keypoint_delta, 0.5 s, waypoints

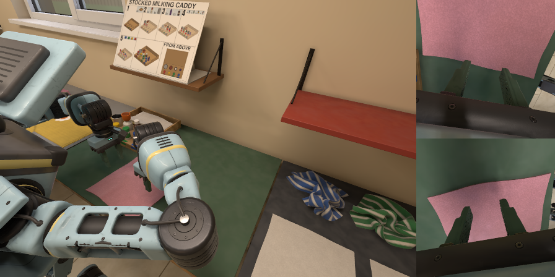R -165 528 474, -6 100 4, -53 0 -85, 44. L -347 527 586, 7 100 -4, -54 0 -84, 47. Base. Camera 607, 3 57 82, 100 -5 0

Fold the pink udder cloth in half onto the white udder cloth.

R495561499501501500500501500 L501561503500501501501501500
